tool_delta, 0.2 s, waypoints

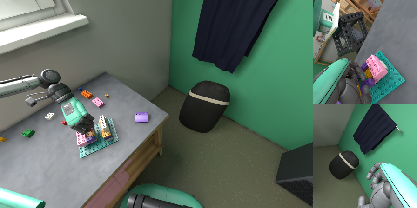R 351 152 136, 0 100 1, 21 -1 98, 28, tips 16 17 107, 16 76 108, 7 43 74, -10 40 66, -22 40 59. L -305 451 242, 23 97 11, -43 0 90, 4, tips 17 -33 107, 19 -59 108, 6 -44 67, -10 -41 59, -21 -41 54. Base. Head 12 40. Camera 508, -4 79 61, 100 5 0

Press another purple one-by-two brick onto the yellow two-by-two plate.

R500500500500501500501t499500500i500500500m500500498r500500500l500500500 L504493503500499496496t500498498i501504498m500500500r500500501l500500500 B500500499
